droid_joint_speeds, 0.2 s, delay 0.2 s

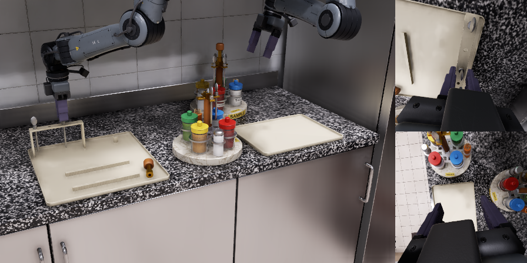R joints -24 -8 -5 127 40 -109 -131, 269 -165 1147, -3 37 -93, 100 9 0, 80. L joints 9 8 33 65 -6 -76 62, 409 492 970, 0 0 -100, 100 0 0, 24. Torso joints 776. Base. Camera -1056 720 1522, 83 -41 -39, -44 -90 1

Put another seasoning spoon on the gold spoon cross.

[0.00, 0.00, 0.00, 0.00, 0.00, 0.00, 0.00, 0.15, 0.00, 0.00, 0.00, 0.00, 0.00, 0.00, 0.00, 1.00, 0.000, 0.000, 0.000, 0.00]
